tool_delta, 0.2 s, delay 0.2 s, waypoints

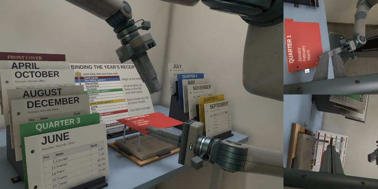R 55 282 750, -84 1 55, -1 -100 0, 1. L 55 142 759, 53 85 -7, 61 -44 -66, 14. Base. Camera 383, 2 21 98, 100 -10 0

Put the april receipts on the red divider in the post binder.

R500495500498500500499 L484486465499500500500 B500500500
